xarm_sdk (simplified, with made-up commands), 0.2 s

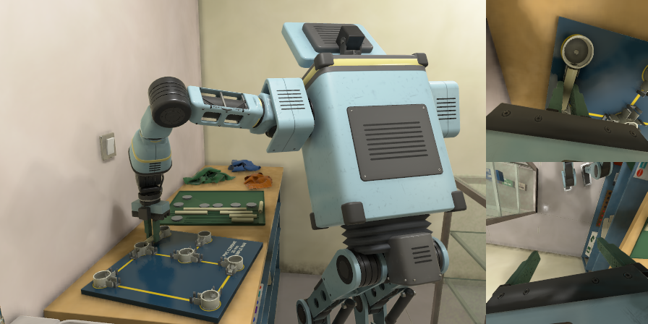R 318 -180 1006, 0 0 -100, 0 100 0, 110. L 169 641 759, -1 0 -100, -53 -85 0, 15. Base. Camera -910 603 1249, 95 -23 -23, -24 -97 -2
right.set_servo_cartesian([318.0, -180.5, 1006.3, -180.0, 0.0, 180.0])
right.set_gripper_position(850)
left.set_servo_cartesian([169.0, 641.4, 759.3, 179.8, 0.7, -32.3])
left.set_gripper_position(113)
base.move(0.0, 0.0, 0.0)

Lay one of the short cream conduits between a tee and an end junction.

right.set_servo_cartesian([317.8, -180.7, 1006.0, -180.0, 0.0, 180.0])
left.set_servo_cartesian([168.8, 641.2, 759.3, 179.8, 0.7, -32.3])
left.set_gripper_position(54)
base.move(0.1, -0.1, 0.0)
